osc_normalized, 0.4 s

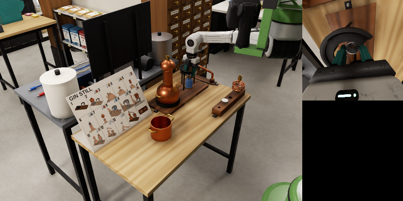R 831 -316 115, 6 -2 -100, -98 21 -6, 41. Base. Camera 278 1081 921, 43 -71 -56, -87 -50 -4

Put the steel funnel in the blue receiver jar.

[0.001, -0.001, -0.003, 0.000, 0.000, 0.000, -0.19, 0.000, 0.000, 0.000]
